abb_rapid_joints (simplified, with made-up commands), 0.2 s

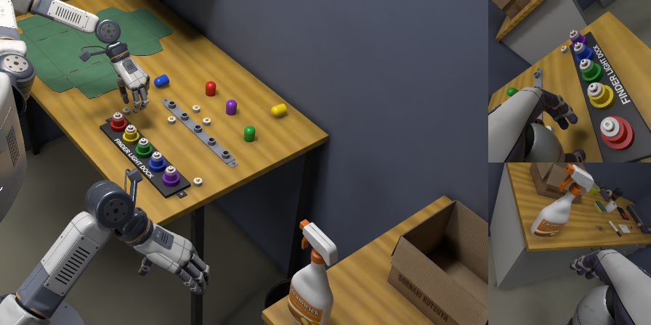R joints 81 53 -49 107 -115 99 -137, 565 -268 307, 0 0 -100, 100 0 0, 96, tips 15 -12 123, 21 106 124, 4 106 125, -13 107 122, -28 104 102. L joints 68 122 -93 116 128 -43 -64, 284 504 79, 0 -1 -100, -82 58 -1, 35, tips 15 -22 124, 24 -72 125, 6 -72 125, -10 -40 66, -22 -40 60. Torso joints 644. Base. Camera 747 -1085 1393, -5 73 -69, 99 12 5
T_ROB_R: MoveAbsJ [80.8,52.5,-49.0,107.0,-114.7,98.6,-137.2], v10, fine, tool0;
T_ROB_R: g_MoveTo 96.0;
T_ROB_R: Set_thumb [14.9,-12.0,123.1];
T_ROB_R: Set_index [21.1,105.6,124.2];
T_ROB_R: Set_middle [3.9,106.3,125.3];
T_ROB_R: Set_ring [-12.5,106.7,121.6];
T_ROB_R: Set_little [-28.1,104.4,102.2];
T_ROB_L: MoveAbsJ [68.5,121.8,-92.9,115.6,128.2,-42.9,-64.3], v10, fine, tool0;
T_ROB_L: g_MoveTo 35.0;
T_ROB_L: Set_thumb [14.6,-22.0,123.7];
T_ROB_L: Set_index [23.9,-71.6,125.2];
T_ROB_L: Set_middle [5.8,-72.3,124.9];
T_ROB_L: Set_ring [-9.6,-40.3,65.7];
T_ROB_L: Set_little [-21.7,-39.6,59.5];
Set_torso [643.5];
Set_base [0.0,0.0,0.0];

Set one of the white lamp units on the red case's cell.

T_ROB_R: MoveAbsJ [80.8,52.4,-49.0,107.0,-114.7,98.6,-137.2], v10, fine, tool0;
T_ROB_L: MoveAbsJ [71.1,124.3,-98.6,110.7,131.0,-43.3,-70.2], v300, fine, tool0;
T_ROB_L: g_MoveTo 35.1;
T_ROB_L: Set_thumb [14.7,-21.7,123.8];
T_ROB_L: Set_index [23.9,-71.7,125.2];
T_ROB_L: Set_middle [5.8,-72.2,124.9];
T_ROB_L: Set_ring [-9.6,-40.3,65.5];
T_ROB_L: Set_little [-21.5,-39.5,58.9];
